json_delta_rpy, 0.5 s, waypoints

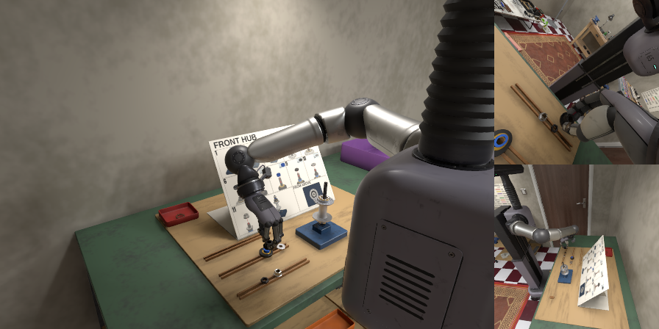R 387 -117 116, 0 1 -100, -99 13 0, 12, tips 13 25 104, 20 50 105, 5 50 105, -9 35 50. Base. Camera -14 341 549, 67 -65 -37, -70 -72 -1

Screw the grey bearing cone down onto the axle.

{"arm": {"position": {"x": 8.4, "y": -106.0, "z": 80.0}, "rotation": {"roll": 0.1, "pitch": 0.3, "yaw": -1.5}, "grip": 0.00, "thumb": {"thumb_x": 1.0, "thumb_y": 6.0, "thumb_z": -1.1}, "index": {"index_x": -0.8, "index_y": -4.0, "index_z": -1.0}, "middle": {"middle_x": -0.1, "middle_y": -1.8, "middle_z": -0.8}, "ring": {"ring_x": 0.0, "ring_y": 0.0, "ring_z": -0.1}}, "base": {"forward": -0.2, "left": -0.2, "turn_left": 0.0}}
